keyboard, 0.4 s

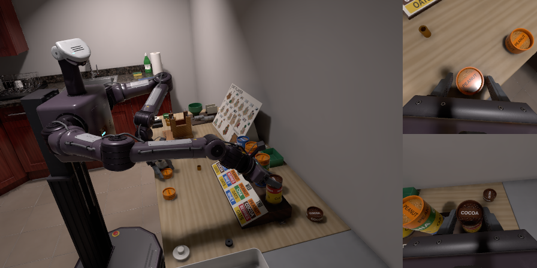R 219 589 758, 75 64 18, 23 0 -97, 55. L -220 707 1019, 43 86 -27, -53 0 -85, 71. Base. Camera 735, -3 45 89, 100 7 0

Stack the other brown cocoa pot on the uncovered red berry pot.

R> z16 L> d1 f1 x20
